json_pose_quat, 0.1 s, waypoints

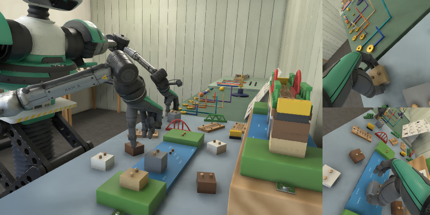R 483 -68 101, 2 0 -100, 1 100 0, 59, tips 15 10 124, 24 84 126, 6 84 125, -10 40 64, -21 39 59. L 347 522 22, 0 0 -100, -17 -99 0, 46, tips 15 -17 124, 23 -77 125, 6 -77 125, -10 -40 63, -21 -39 57. Base. Camera 770 -601 331, -38 89 -23, 92 40 2
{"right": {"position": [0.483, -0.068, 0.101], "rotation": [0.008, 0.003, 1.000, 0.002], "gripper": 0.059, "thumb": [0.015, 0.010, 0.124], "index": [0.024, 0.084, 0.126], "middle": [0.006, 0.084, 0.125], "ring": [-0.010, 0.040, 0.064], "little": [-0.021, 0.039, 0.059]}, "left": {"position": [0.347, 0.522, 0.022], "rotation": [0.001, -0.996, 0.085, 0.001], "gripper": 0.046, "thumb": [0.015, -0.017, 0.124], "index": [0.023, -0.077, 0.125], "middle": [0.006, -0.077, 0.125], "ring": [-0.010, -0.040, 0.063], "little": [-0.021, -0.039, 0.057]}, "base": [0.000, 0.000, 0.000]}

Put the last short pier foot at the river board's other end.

{"right": {"position": [0.456, -0.073, 0.096], "rotation": [0.005, 0.003, 1.000, 0.002], "ring": [-0.010, 0.040, 0.065]}, "left": {"position": [0.347, 0.522, 0.027], "rotation": [0.005, -0.996, 0.089, -0.004], "gripper": 0.031, "thumb": [0.016, -0.030, 0.122], "index": [0.023, -0.069, 0.125], "middle": [0.006, -0.069, 0.124], "ring": [-0.010, -0.040, 0.061], "little": [-0.020, -0.039, 0.056]}, "base": [0.000, -0.001, 0.000]}
